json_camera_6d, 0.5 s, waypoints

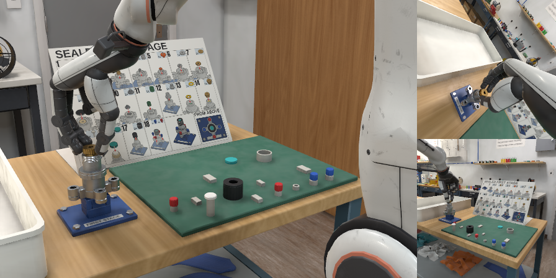R -205 7 791, 0 90 44, -91 -18 37, 19, tips 21 47 176, 34 87 178, 9 87 176, -15 61 80, -31 59 72. Base. Camera 406, 0 -95 -32
{"arm": {"position": [-0.205, 0.007, 0.791], "rotation": [-0.413, 0.400, -0.818, -0.911, -0.178, 0.373], "gripper": 0.019, "thumb": [0.021, 0.047, 0.176], "index": [0.034, 0.087, 0.178], "middle": [0.009, 0.087, 0.176], "ring": [-0.015, 0.061, 0.080], "little": [-0.031, 0.059, 0.072]}, "base": [0.000, 0.000, 0.000]}

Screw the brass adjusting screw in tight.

{"arm": {"position": [-0.206, 0.007, 0.790], "rotation": [-0.665, 0.354, -0.657, -0.746, -0.269, 0.610], "gripper": 0.004, "thumb": [0.024, 0.059, 0.173], "index": [0.033, 0.081, 0.175], "middle": [0.008, 0.083, 0.175], "ring": [-0.015, 0.062, 0.079], "little": [-0.030, 0.059, 0.072]}, "base": [0.000, 0.000, 0.000]}
